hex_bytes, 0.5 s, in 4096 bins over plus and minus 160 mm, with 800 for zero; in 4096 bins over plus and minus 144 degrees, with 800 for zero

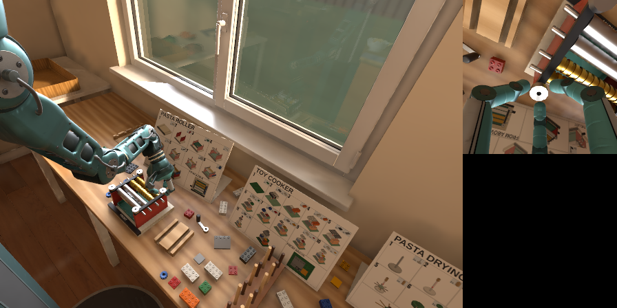R -197 785 678, 0 100 1, -78 -1 63, 32, tips 0 -25 152, 21 12 152, -21 12 152. Base. Camera 918, 6 64 76, 99 -10 0

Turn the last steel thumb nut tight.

8077FA7FC80180648DC79800800800800800800800800800800800800
